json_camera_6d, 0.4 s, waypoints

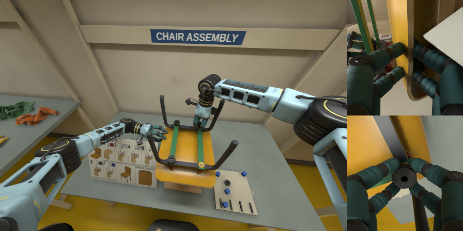R 137 44 590, 0 72 70, 49 -61 62, 13, tips 19 -15 130, 19 15 131, -19 13 130, -19 -14 131. L -48 111 637, 97 26 -2, -15 62 77, 1, tips 19 10 130, 19 -7 130, -19 -7 131, -19 11 130. Base. Camera 1502, 0 -72 -70
{"right": {"position": [0.137, 0.044, 0.590], "rotation": [-0.871, -0.340, 0.355, 0.492, -0.608, 0.624], "gripper": 0.013, "thumb": [0.019, -0.015, 0.130], "index": [0.019, 0.015, 0.131], "middle": [-0.019, 0.013, 0.130], "ring": [-0.019, -0.014, 0.131]}, "left": {"position": [-0.048, 0.111, 0.637], "rotation": [-0.208, 0.739, -0.641, -0.150, 0.623, 0.768], "gripper": 0.001, "thumb": [0.019, 0.010, 0.130], "index": [0.019, -0.007, 0.130], "middle": [-0.019, -0.007, 0.131], "ring": [-0.019, 0.011, 0.130]}, "base": [0.000, 0.000, 0.000]}

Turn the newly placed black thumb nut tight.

{"right": {"position": [0.137, 0.044, 0.589], "rotation": [-0.933, 0.252, -0.256, -0.359, -0.651, 0.669], "gripper": 0.012, "thumb": [0.019, -0.018, 0.131], "index": [0.019, 0.011, 0.131], "middle": [-0.019, 0.011, 0.131], "ring": [-0.019, -0.011, 0.131]}, "left": {"position": [-0.048, 0.111, 0.637], "rotation": [-0.208, 0.738, -0.642, -0.161, 0.621, 0.767], "gripper": 0.000, "thumb": [0.019, -0.016, 0.114], "index": [0.018, 0.023, 0.111], "middle": [-0.020, 0.027, 0.107], "ring": [-0.020, -0.030, 0.093]}, "base": [0.000, 0.000, 0.000]}
